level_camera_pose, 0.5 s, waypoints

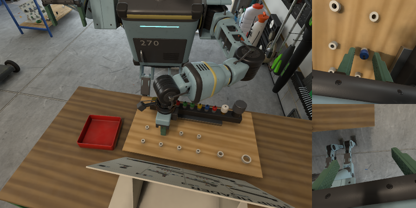R -344 305 714, 0 100 0, -100 0 7, 110. L 28 592 410, 0 100 0, 21 0 98, 38. Base. Camera 629, -1 74 67, 100 1 0
R414576429500600500400500507110 L507648353500600500521500598038 B500500500

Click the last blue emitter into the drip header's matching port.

L507648353500600500521500598000
